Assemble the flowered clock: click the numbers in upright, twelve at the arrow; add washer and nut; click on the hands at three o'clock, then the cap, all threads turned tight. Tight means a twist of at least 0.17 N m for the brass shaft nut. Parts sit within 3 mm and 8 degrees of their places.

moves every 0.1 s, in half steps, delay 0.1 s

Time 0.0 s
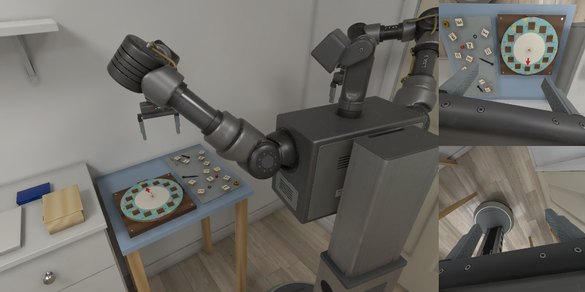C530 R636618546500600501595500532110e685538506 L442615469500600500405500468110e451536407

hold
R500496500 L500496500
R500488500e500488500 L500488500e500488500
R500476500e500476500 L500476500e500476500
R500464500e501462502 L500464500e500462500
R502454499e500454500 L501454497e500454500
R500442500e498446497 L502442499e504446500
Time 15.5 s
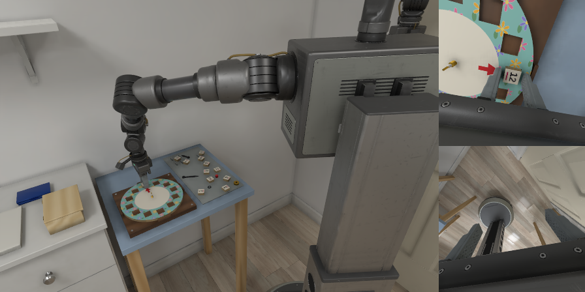C530 R675571525500600501600500503110e709491473 L411682483500600500447500585036e431567444

L499488498
L499470498
L508454498500502500500
L526450497500508500500
L551462492500514500500
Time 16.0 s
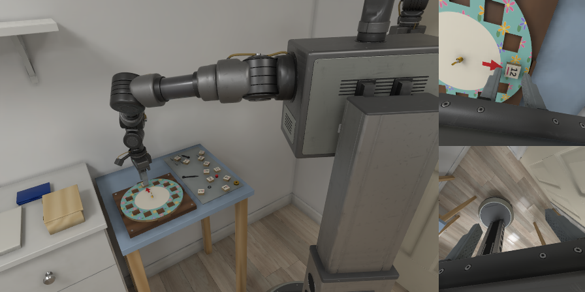C530 R675571525500600500600500503110e709491473 L413675482500600500449500586036e430563439

L576478489500520500500
L598494486500526500500
L610500483500528500500
L617500484500530500500
L619500483499532498500
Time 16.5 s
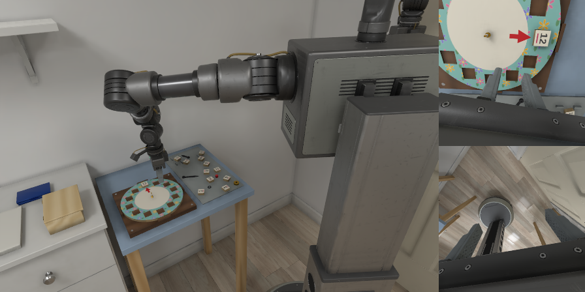C530 R675571525500600500600500503110e709491473 L433672479499600501465499594036e429561434

L620506480499532498500
L620514480499532498500
L615524483500530500500
L607534485500528500500e514532557
L587538487499524498500
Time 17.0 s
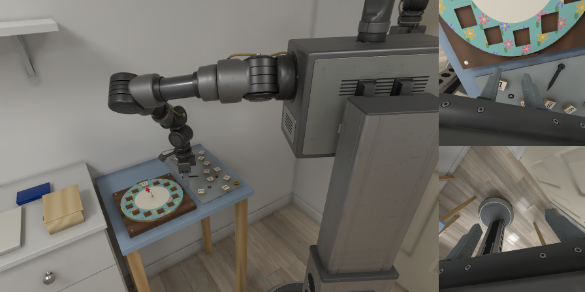C530 R675571525500600501600500503110e709491473 L461675475500600501491499600036e430564439

L564534491499518498500
L537526493500510500500
L518512495500504500500
L506504499
hold
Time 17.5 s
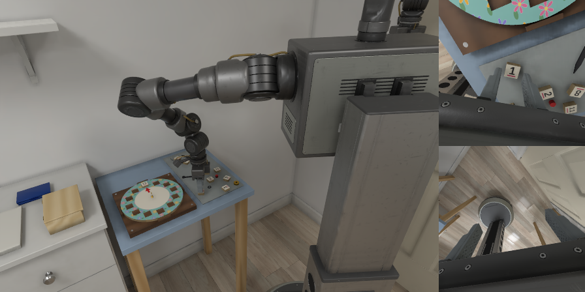C530 R675571525500600500600500503110e709491473 L473681473500600500501500600036e433570448

hold
L498510501
L498518501
L500522500
L500518500
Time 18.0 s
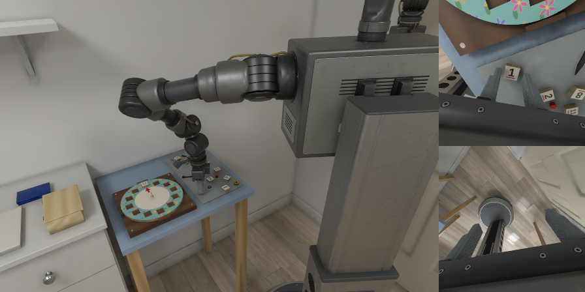C530 R675571525500600500600500503110e709491473 L473684474500600500501500600036e433571449

L500514500
L500510500
L500506500
L500504500500500500464
hold
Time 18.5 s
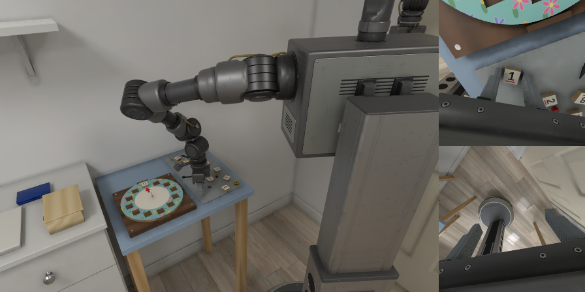C530 R675571525500600501600500503110e709491473 L473686474500600500501500600036e434573450

hold
hold
L500496500
L500478500
L498458501500502500500
L483444503500510500500
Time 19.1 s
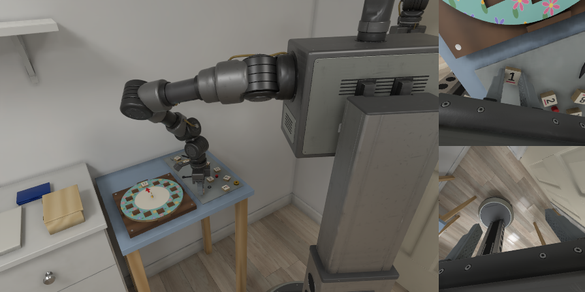C530 R675571525500600500600500503110e709491473 L473685474500600500501500600025e434573449

L466440508500522500500
L437444515500536500500
L413452522500550500500
L395472526500560500500
L385488529500566500500
